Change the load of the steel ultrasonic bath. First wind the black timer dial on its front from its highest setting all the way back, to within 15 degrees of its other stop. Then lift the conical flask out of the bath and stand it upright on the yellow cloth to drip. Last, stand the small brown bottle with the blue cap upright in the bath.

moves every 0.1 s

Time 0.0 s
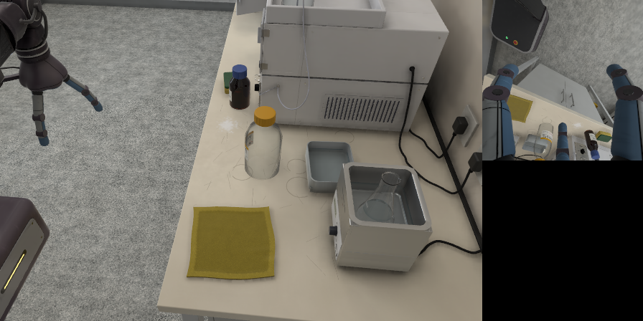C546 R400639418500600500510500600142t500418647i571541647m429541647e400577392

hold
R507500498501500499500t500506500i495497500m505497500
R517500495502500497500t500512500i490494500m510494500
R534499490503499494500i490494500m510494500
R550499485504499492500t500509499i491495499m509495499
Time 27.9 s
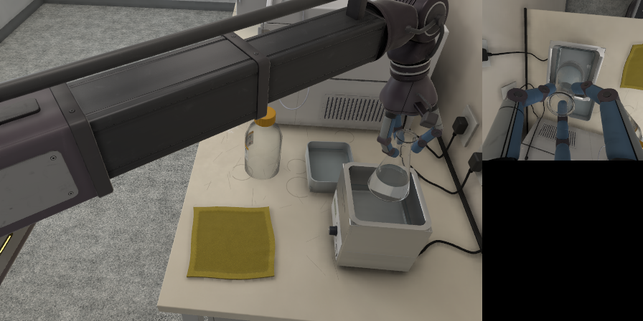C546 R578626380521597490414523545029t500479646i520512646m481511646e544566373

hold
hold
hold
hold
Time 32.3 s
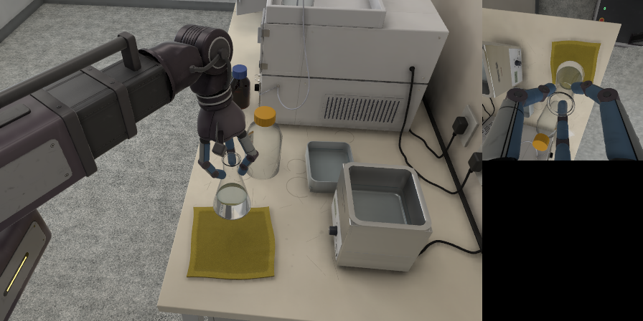C546 R497640378517598491413519546029t500479646i521512646m481511646e471580364

R500536500e500531500
R500537500e500531500
R500536500e500531500
R499537500e500531500
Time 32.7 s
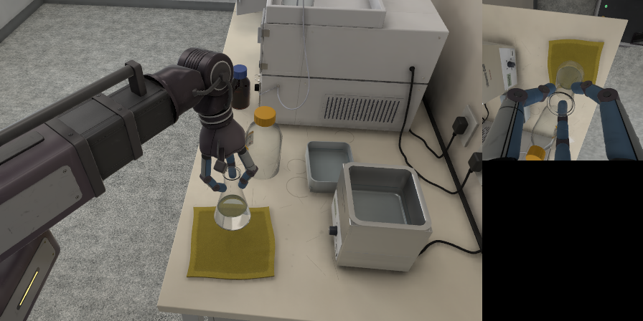C546 R497650378517598491413519546029t500479646i521512646m481511646e471590364

R499535500e500531500
R499536500e500531500
R500537499e501531500
R500536499e501531500
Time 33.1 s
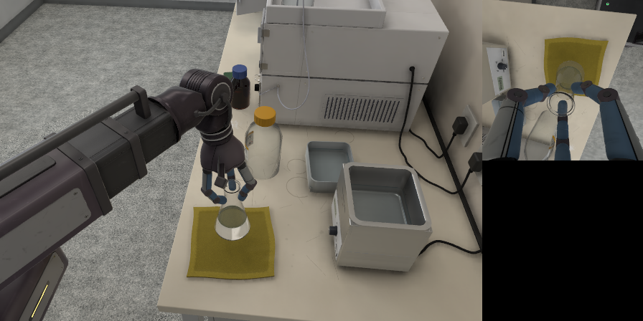C546 R497660378517598491413519546029t500479646i521512646m481511646e471600364

R500535499e501531500
R500532500e499531501
R500527500e499528502
R500519500e499520502
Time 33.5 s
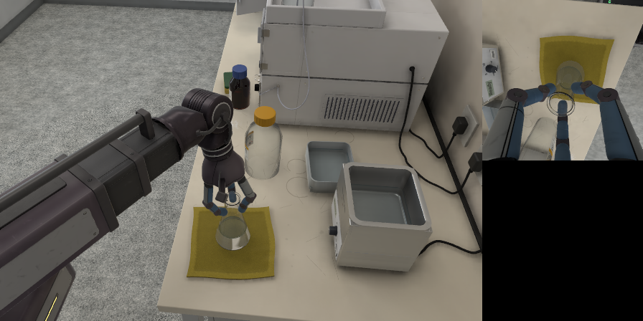C546 R497670378517598491413519546029t500479646i521512646m481511646e470610364

R500509500
hold
hold
hold
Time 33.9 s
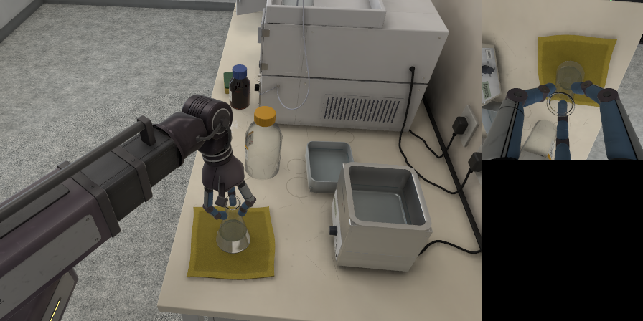C546 R497673378518598491413520546029t500479646i521512646m481511646e470612365

R500500500500502500500t500514494i481489490m517490491
R500501500500503500500t500506498i492495497m508495497
Rt500499500i501500500m499500500
Rt500499500m499501500
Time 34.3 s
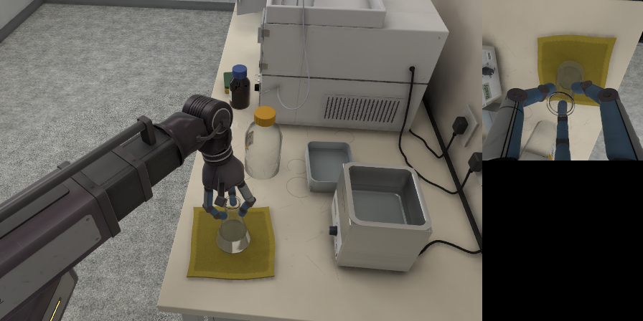C546 R497673378517598491414520548030t500478646i521512646m480511646e470612365

Rt500498500i501501500m499501500
Rt500498500i501501500m498501500
Rt500495500i504503500m496502500
Rt500489500i509506500m491505500
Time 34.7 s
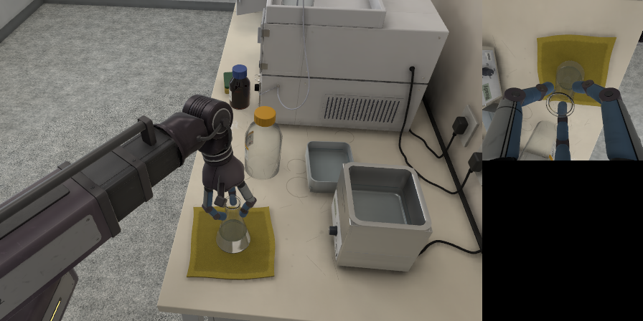C546 R497673378517598490414520548036t500475647i523513646m478513646e470613365

Rt500485500i513508500m487508500
Rt500482500i516509500m484509500
Rt500483500i515509500m484509500
Ri510506500
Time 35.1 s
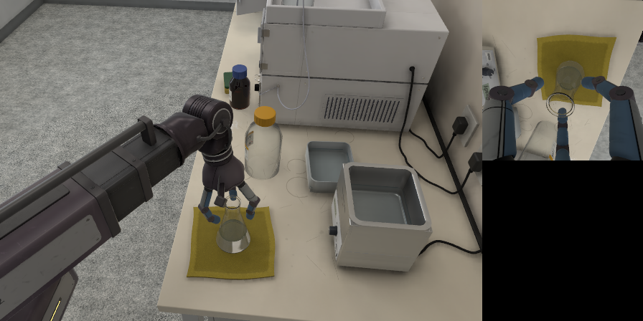C546 R497673378517598490414520548072t500455647i539522647m462522647e470613365

hold
hold
hold
hold
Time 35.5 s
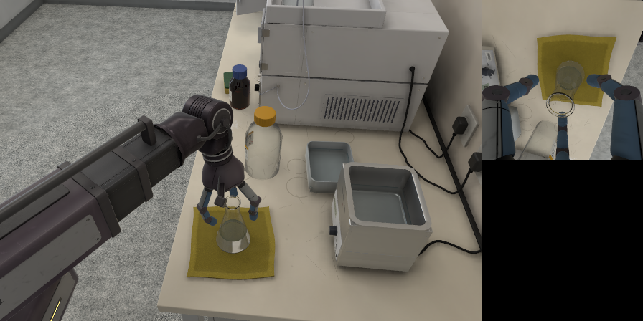C546 R497673378517598490414520548085t500450647i544525647m456525646e470613365

R500497500
R500491500e500491499
R500481500e500482500
R500472500e499475500
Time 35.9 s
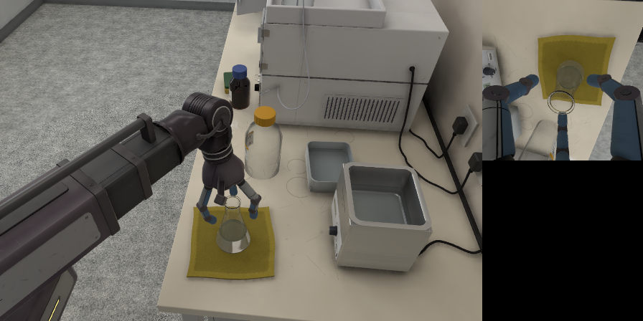C546 R497672378517598490414520548085t500450647i544525647m456525646e470611365

R500466500e499470500
R500465500e499469500
R500469499e500469499
R500477499e501477499
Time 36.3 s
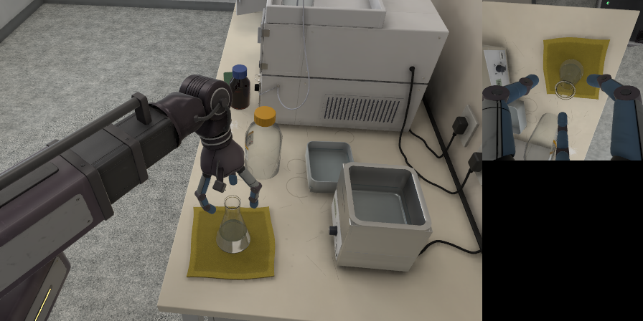C546 R497661378518598490415520548085t500450647i544525647m456525646e470601365

hold
hold
hold
hold
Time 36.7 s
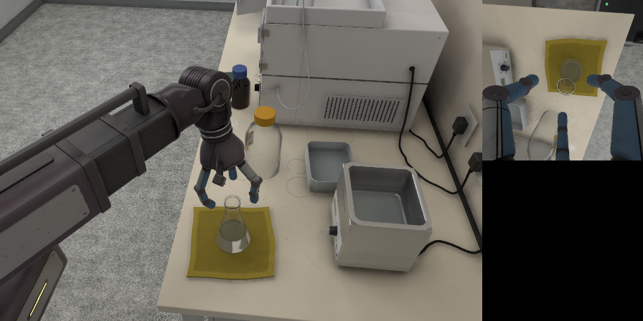C546 R497658378517598490414520548085t500450647i544525647m456525646e470597365

R497500511501502500500t500499500m499501500
R492500523501503500500
R486500542502505500500
R482501555503507501500
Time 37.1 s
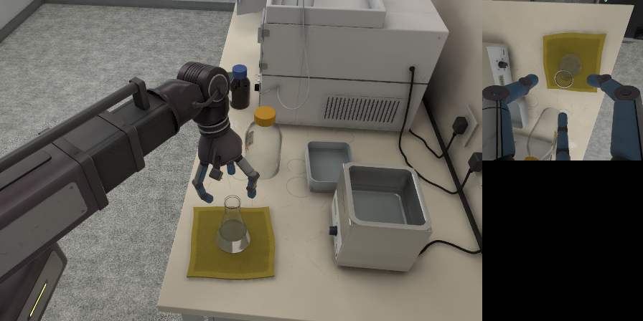C546 R495658384517598491416519550086t500449647i544525647m455526646e469598369

R481501565504508501500
R481501570504509501500
R484501572505509501500
R487501572505509501500
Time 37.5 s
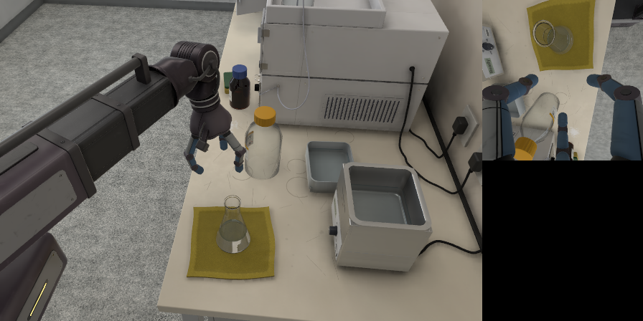C546 R489658405516599493421517559086t500449647i544525647m455526646e466597387

R491501573505509501500
R494500573505510501500
R497500574505510501500i501500500
R500500573505510501500
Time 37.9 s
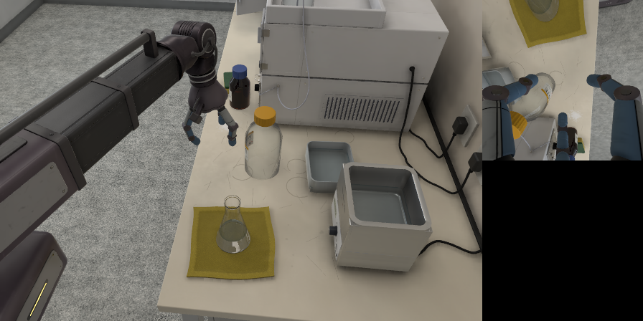C546 R486658428514599497427513567086t500449647i544525647m455526646e466597407

R504501573504509501500
R507501572504509501500
R510501573504509501500
R512500572505509500500
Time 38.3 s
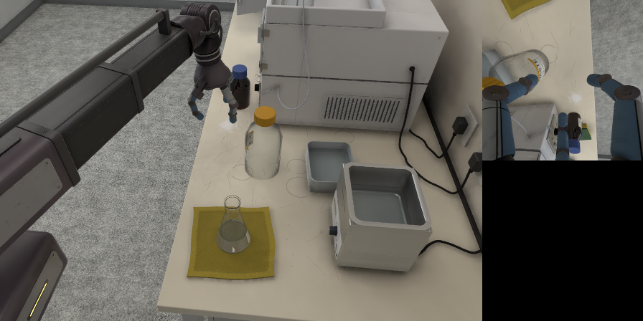C546 R488659451513599500434509575087t500449647i545525647m455526646e469598428

R514499572505510500500
R514499572505510500500
R514499572505510501500
R514500572505509501500
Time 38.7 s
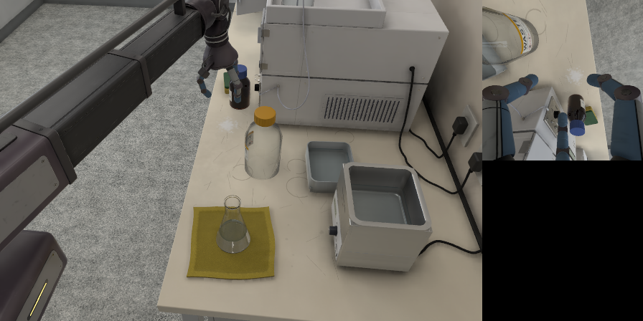C546 R492658474513599503443505582087t500449647i545525647m455526646e474597449

R515500571505509501500
R515500572505509501500
R515500572504509501500
R515500570504509500500
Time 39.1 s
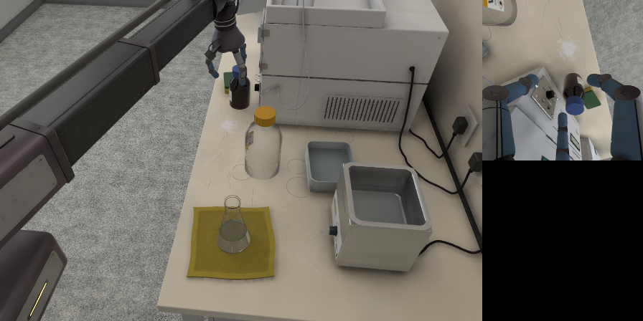C546 R496658496512599507451500587087t500449647i545525647m455526646e479598469

R513499561504508500500
R510499548503506500500
R506499530502504500500
hold
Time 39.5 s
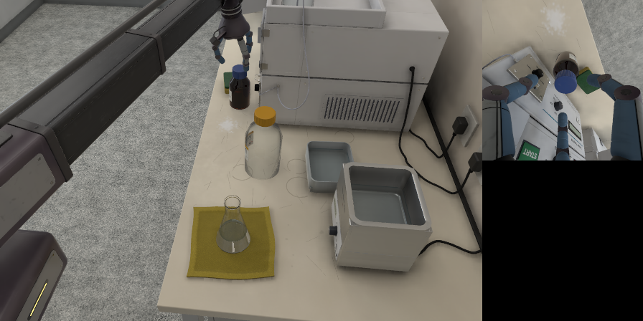C546 R500658514513599509458497591087t500449647i545525647m455526646e483598485

R501499505501501500500
hold
hold
hold
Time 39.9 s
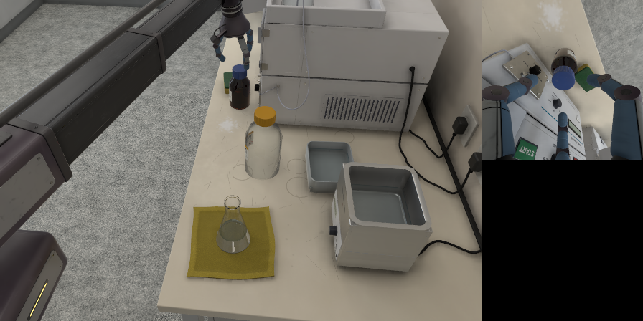C546 R500658515513599510459497591087t500449647i545525647m455526646e483598486

R500502499
R500507499e500507500
R500516499e500516500
R500525500e501523501
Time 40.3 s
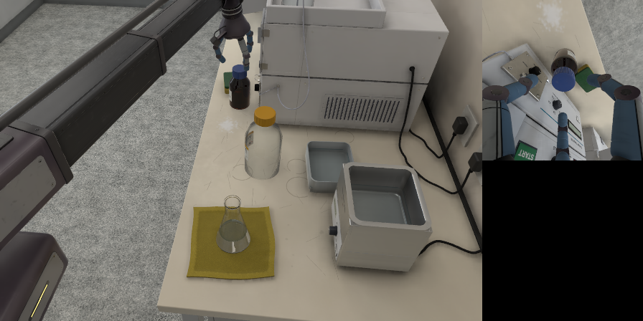C546 R500660515513599510459496591087t500449647i545525647m455526646e483599486

R500534500e502529501
R500537500e502531502
R500538500e502531502
R500537500e501531501
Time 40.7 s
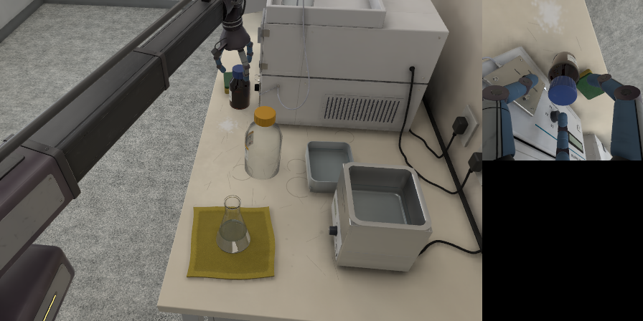C546 R500670515512599509459497591087t500449647i545525647m455526646e483609486

R500536500e501531501
R500536500e500531500
R500533500e500531499
R500526500e499526499
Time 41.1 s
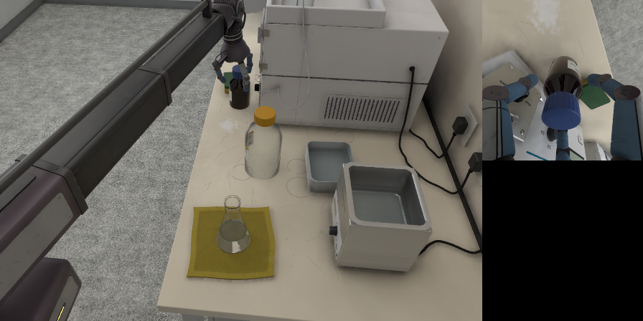C546 R500680515512599509459497591087t500449647i545525647m455526646e483619486

hold
hold
hold
hold
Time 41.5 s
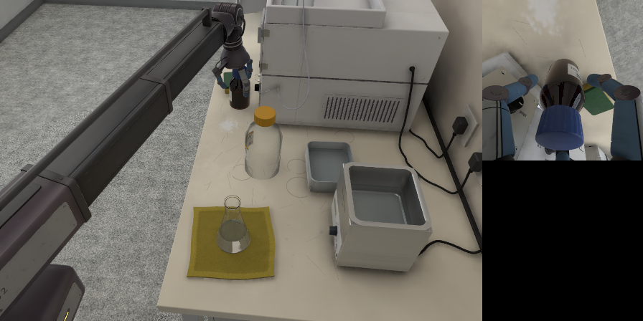C546 R500684515513599510459496591087t500449647i545525647m455526646e483623486

R500500499500501500500t500504500i496498500m503498500
R500500499500502500500t500510500i492495500m508495500
R499500499500501500500t500512500i489494500m510494500
R499500499500500500500t500512500i489494500m510494500
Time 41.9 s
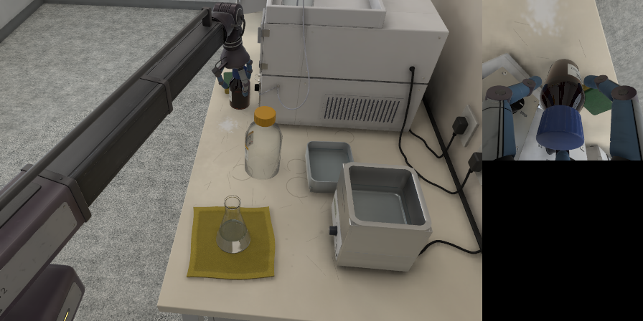C546 R500684515513599509460496592072t500457647i538522647m461522647e483623486

Rt500511500i490494500m510494500
R500500500500501500500t500504499i495497499m507496499
R500500500t500513496i484490495m519489495
Rt500522492i473484488m530483488
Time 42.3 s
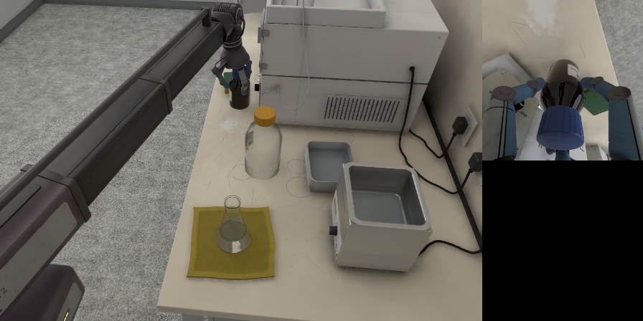C546 R500684515513599509460496592065t500460647i535520647m463521647e483623486

Rt500524491i470483487m532482486
Ri471484488m531482487
Rt500523492i471485488
Rm530481487
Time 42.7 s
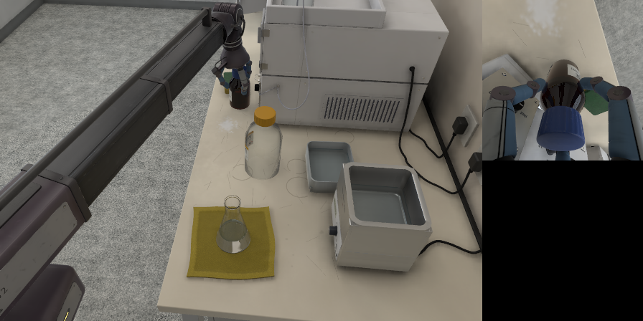C546 R500684515513599509461497592063t500462646i534519646m464522646e483623486

R500498499
R500494499e500495499
R500488499e500488499
R500480500e500481500
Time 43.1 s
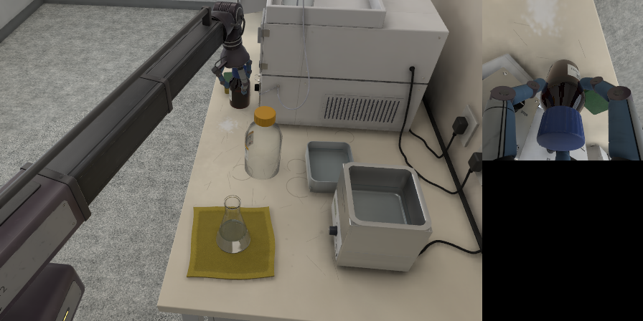C546 R500683515513599509461497592063t500462646i534519646m464521646e483622486

R500472500e500475499
R500464500e499471498
R499460499e498469497
R499461499e498469498
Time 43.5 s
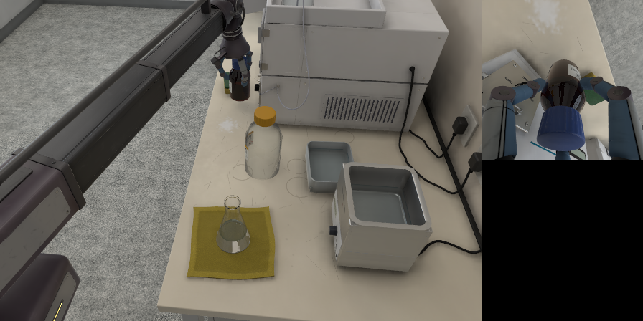C546 R500674515513599510461496592063t500462646i534519646m464521646e483613486

R499460499e499469498
R500461499e500469499
R500460499e500469499
R500461499e500469499
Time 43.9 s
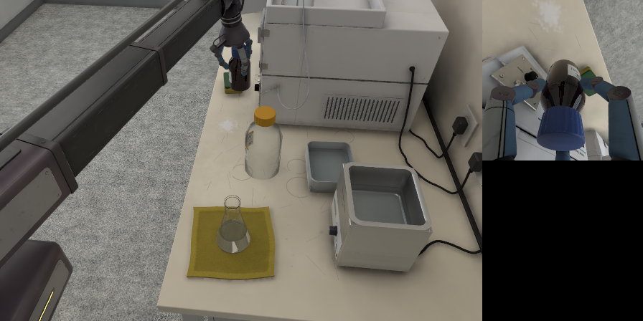C546 R500664515514599510461496592063t500462646i534519646m464521646e482603485

R500460500i470486488m530480487e500469499
R500461500e500469500
R500461500e500469499
R500461499e500469499
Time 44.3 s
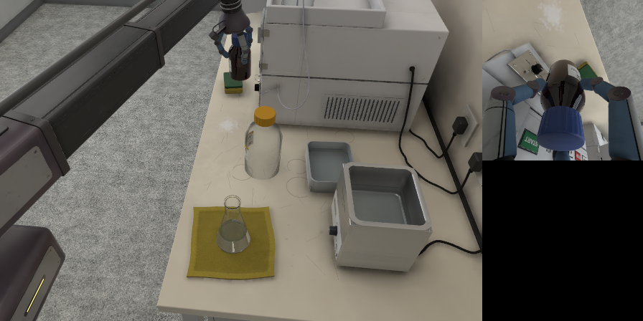C546 R500654515514599510461496592063t500462646i533520646m464521646e482593485

R500461499e500469499
R500461499e500469499
R499462499e500469499
R499465499e501469500
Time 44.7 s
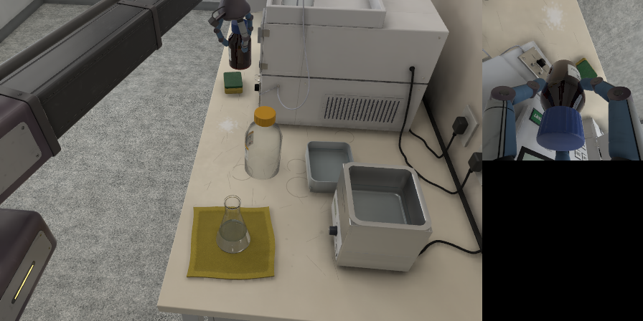C546 R500644515514599510461496592063t500462646i533520646m464521646e482583485

R499471499e502472501
R500479499e502480501
Re502490500
hold
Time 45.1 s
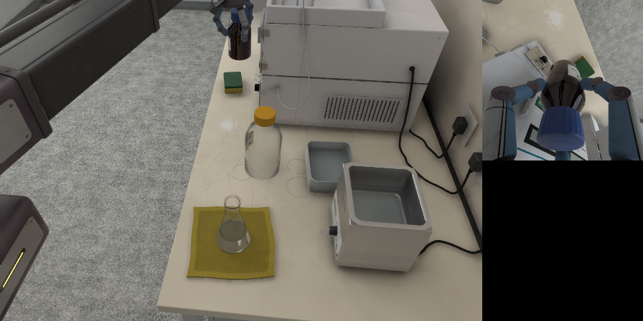C546 R500637515513599509461496592063t500462646i533520646m464521646e483576486

hold
hold
R496499489500501500500
R492499476500503500500
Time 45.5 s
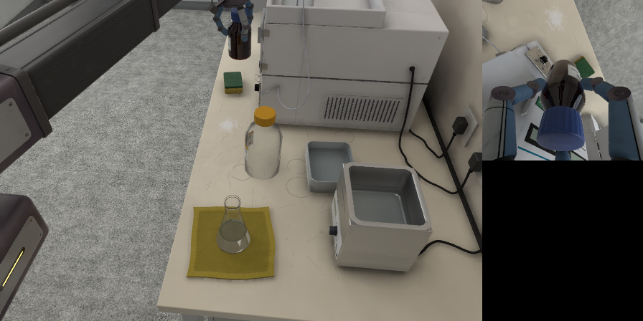C546 R500637514513599509461496592063t500462646i533520646m464521646e483576485

R487499456500505500500
R483498441500506500500
R480498431500507500500
R478499427500507500500
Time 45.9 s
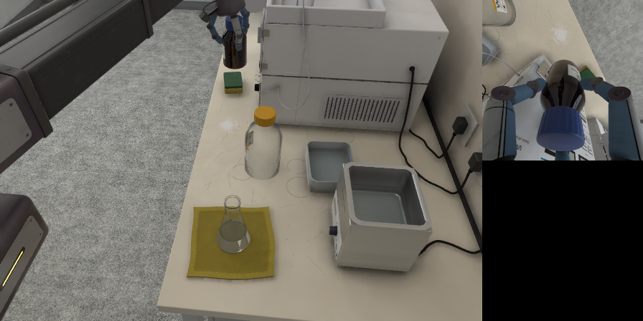C546 R496636499513599508466497594063t500462646i533520646m464521646e478575470

R478499426500507500500
R478500426500507500500
R479499427500508500500
R479500427500508500500
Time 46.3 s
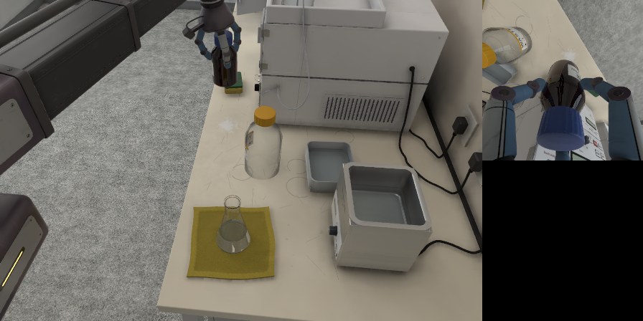C546 R489636476514599508474496596063t500462646i533520646m464521646e471575448

R479499427500508500500
R480500426500508500500
R483499425500508500500
R489500425500508500500
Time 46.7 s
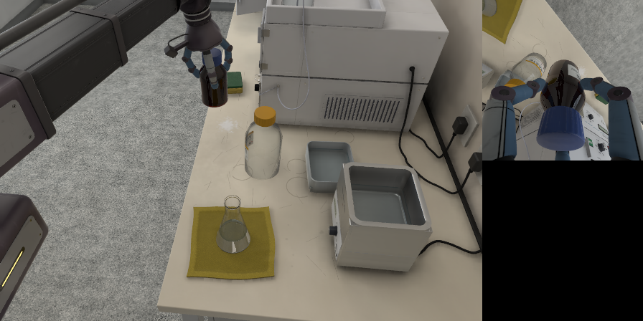C546 R483636456514599507481496598063t500462646i533520646m464521646e464576426

R498500425500509500500t500522493i471485488m531482487
R508500426499510500500
R522500430499510500500
R533499434499511500500
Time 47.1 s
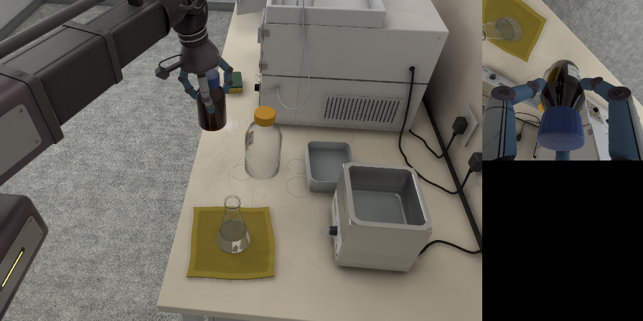C546 R484636430515599505492496600063t500462646i534520646m464521646e463576404

R546499442500510500500
R554499449500510500500
R561500458500510500500
R566500464500510500500
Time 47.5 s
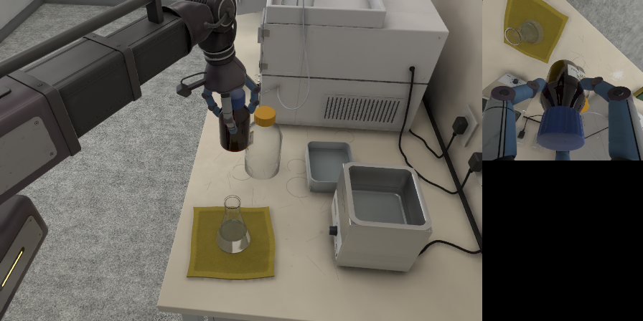C546 R500636412515599503504496600063t500462646i534520646m464521646e476575390

R569500468500509500500
R570500470500509500500
R570499470500509500500
R570499471499509499500
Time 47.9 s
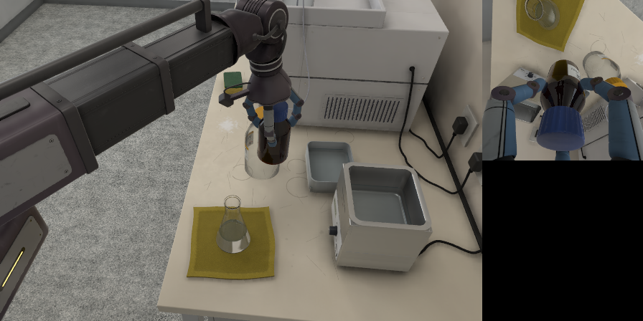C546 R522636403515599502514496599063t500462646i534520646m464521646e495576383

R569499471499509499500
R569500471499509499500
R569500470500509500500
R570500470500509500500
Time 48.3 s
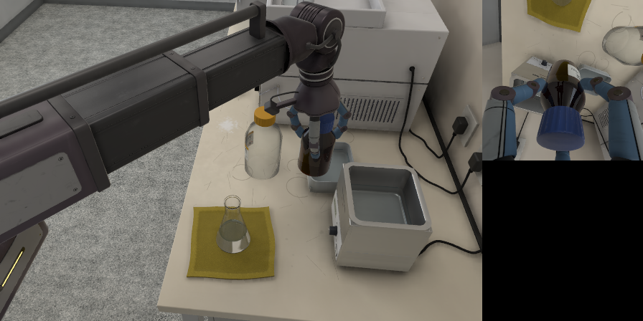C546 R544636394515599500523497597063t500462646i534520646m464521646e515576378

R570499470500509500500
R569499471500508499500
R563499473500508499500
R555499477500507499500
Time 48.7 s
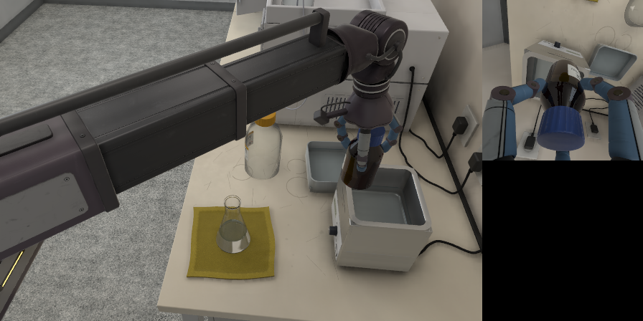C546 R565636385515599499532497595063t500462646i534520646m464521646e535575372

R543499482
R532499487500504500500
R519499491
hold
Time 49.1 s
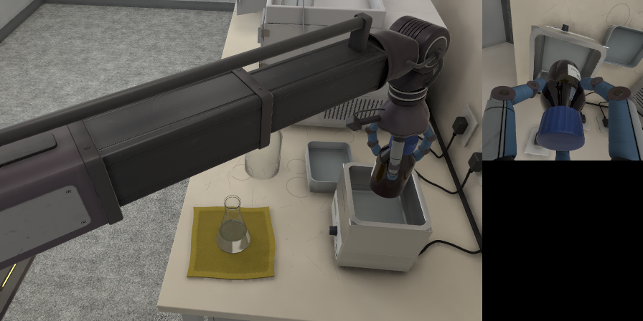C546 R578636380515599498537496593063t500462646i534520646m464521646e547575368

hold
hold
hold
hold
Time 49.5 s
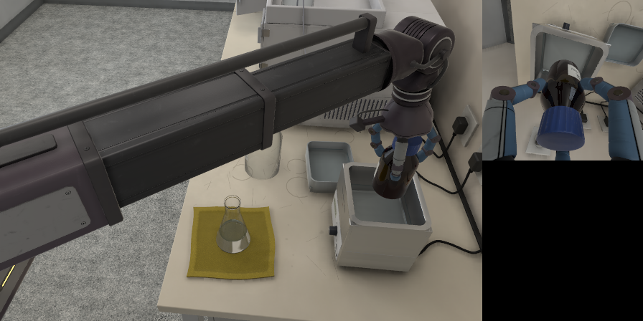C546 R578636380515599498537497593063t500462646i534520646m464521646e548575368

R500500500
R500504500e499506500
R500511500e499513500
R499520500e499520500
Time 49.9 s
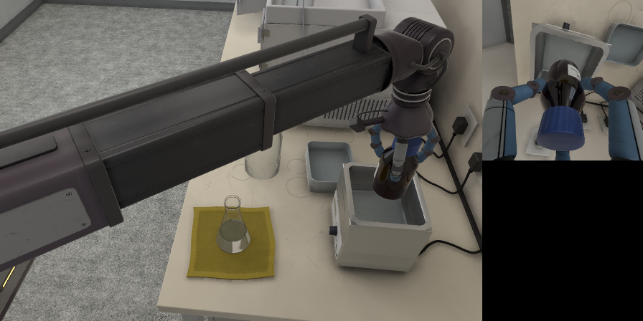C546 R578637380515599498537497593063t500462646i534520646m464521646e548576368

R499529500e500526500
R499534500e501529500
R500536499e501531500
R500536499e501531500
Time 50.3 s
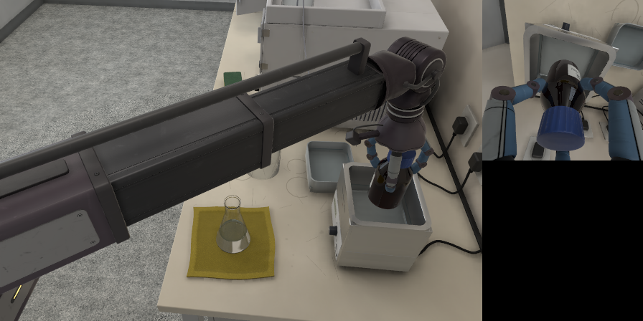C546 R578645380515599498537497593063t500462646i534520646m464521646e548585368

R500536499e500531500
R499535500e499531500
R499536500e500531500
R500535500e499531500
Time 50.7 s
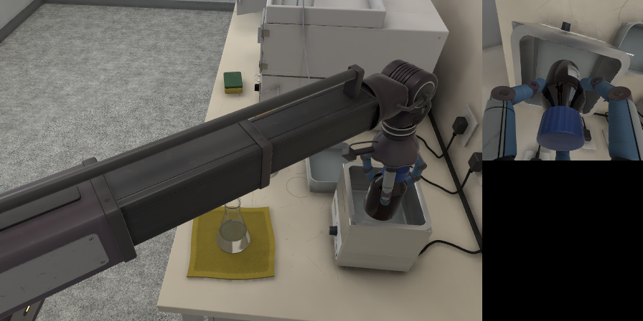C546 R578656380514599498537497593063t500462646i534520646m464521646e548595368

R500532500i472486488m531481486e499531500
R500527500e498529500
Re498520500
hold
